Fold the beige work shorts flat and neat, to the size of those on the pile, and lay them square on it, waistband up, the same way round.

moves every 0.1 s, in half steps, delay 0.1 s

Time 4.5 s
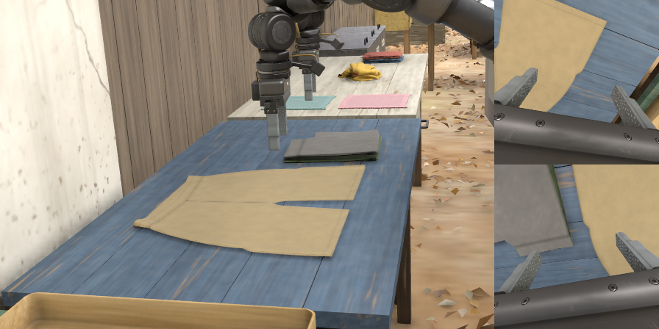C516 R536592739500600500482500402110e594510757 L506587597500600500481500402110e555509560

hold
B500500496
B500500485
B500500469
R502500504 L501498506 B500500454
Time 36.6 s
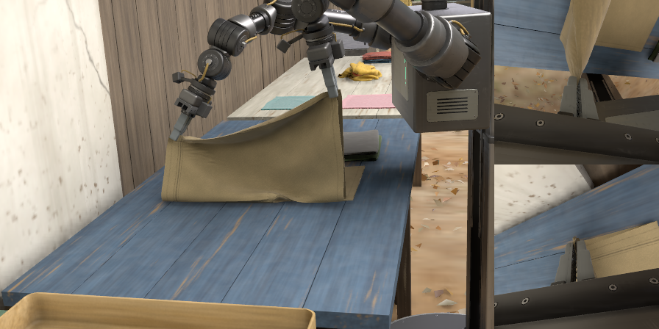C516 R442606699445583488529532590004e518535753 L542577654521597511531483594003e538508583

R501498462499494502500 L511500483 B500500488
R500500467500494500500 L510500485499494497500 B500500489
R499500468500494500500 L509500487 B500500490
R501500472 L508500488500496500500 B500500492
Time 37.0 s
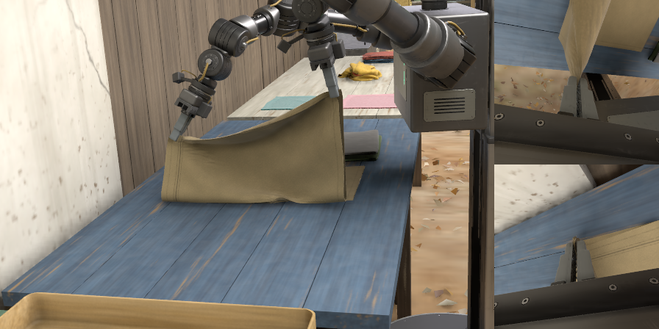C516 R442606697445583488528532590004e520536751 L542577653522597511530483594003e536509582

R500498474500496500500 L508498488500496500500 B500500493
R501498477500496500500 L508498488500496500500 B500500494
R501500479 L507500490500496500500 B500500495
R501500484500498500500 L504500493 B500500496
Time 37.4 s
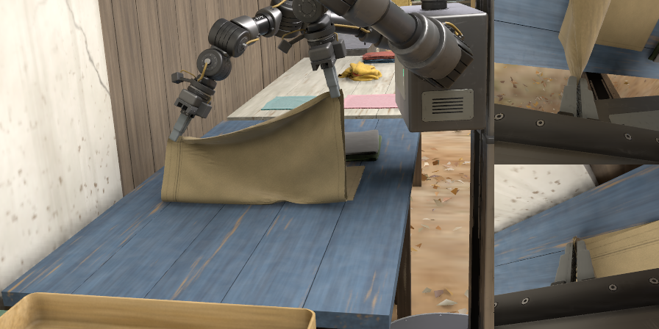C516 R442606696445583487528532590004e522537748 L543577653522597511529483594003e535510581

R500500488 L503500495500498500500
R500500488499498502500 L502498497500498500500
R501500491499498502500 L502498497
R500498493 L502500497
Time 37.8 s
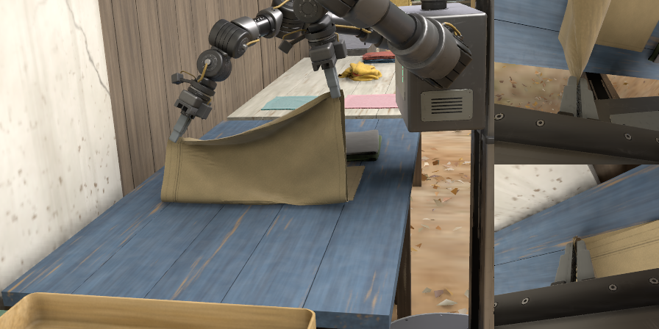C516 R442606694445582487527533591004e523537746 L543577652521597512528483594003e535511580

R500498496 L504500498e507494497
hold
hold
hold
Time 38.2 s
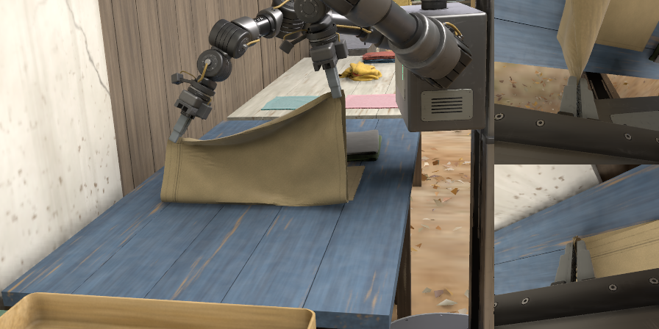C516 R442606693445582487527533591004e523537746 L543577652521597512528483594003e537510579

hold
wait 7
R502502504 L503500509
R503504509497500501500 L507500522499500502500
R505504515 L508500532
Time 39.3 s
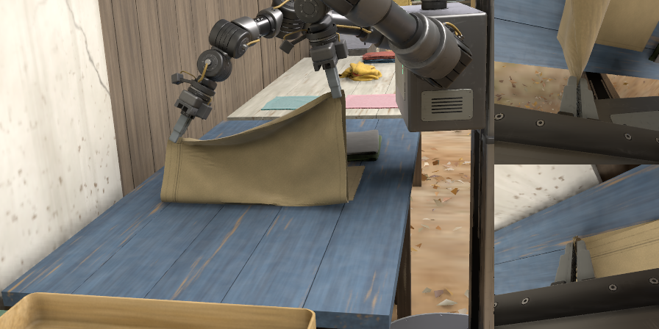C516 R442606693445582487527533591004e523537746 L543577652522597512528482594003e536510579

R505506518 L508502539497500501500
R504508519496500500500 L511504543497498501500
R504510519 L514506545497498501500
R506510520496500500500 L513510549496498502500
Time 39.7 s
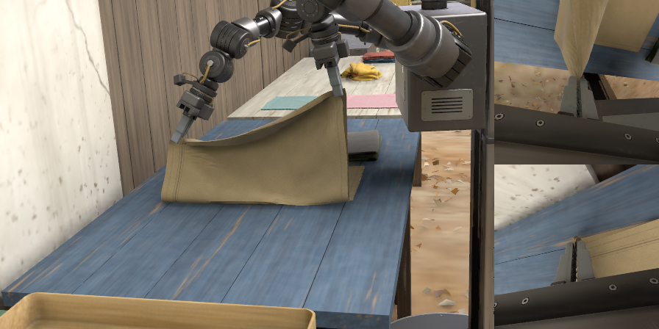C516 R443608696445582485527534590004e522537751 L545577659521597510528485595003e532507587

R507512522496498500500 L516514553
R507514526494500501500 L515518558496500502500e472484572
R506516528494500501500 L516522560496500502500e474484581
R506518528494500501500 L516526563496498502500
